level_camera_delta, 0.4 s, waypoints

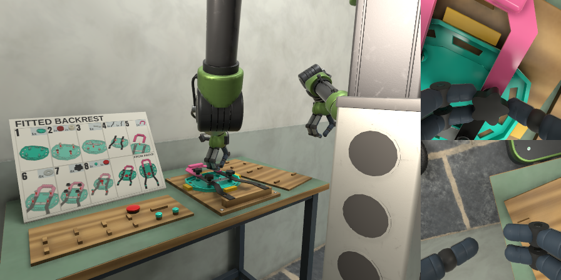R 429 188 1022, 0 100 0, -90 0 -44, 23, tips 0 -20 129, 12 20 131, -12 20 131. L 31 308 993, -1 100 -1, 57 2 82, 26, tips 0 22 129, 12 -22 130, -12 -21 130. Base. Camera 355, 0 19 98, 100 0 0

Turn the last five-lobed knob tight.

R500500500500500500499t500500500i500499500m500499500 L501500499500622499485t500491496i500507497m500506498 B500500500
